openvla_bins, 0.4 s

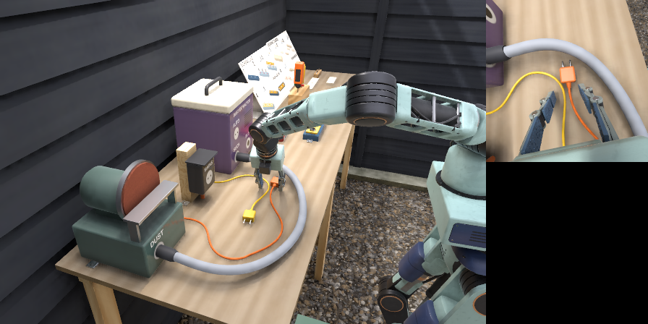R 93 74 1229, 12 60 79, 96 12 -24, 56. Base. Camera 1558, -1 -87 -50

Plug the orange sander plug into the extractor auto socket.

131 121 139 140 130 124 98 128 128 128
